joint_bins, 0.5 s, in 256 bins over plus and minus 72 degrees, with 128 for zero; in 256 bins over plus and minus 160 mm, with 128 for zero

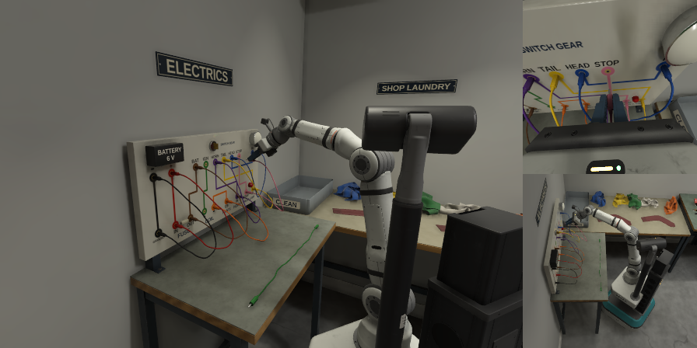R joints -12 8 74 25 52 -33, 643 206 297, 61 48 -63, 62 -79 0, 11. Torso joints 231. Base. Camera -420 597 492, 90 -37 -23, -38 -93 0

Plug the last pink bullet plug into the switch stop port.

126 134 117 123 132 134 1 128 128 128 128
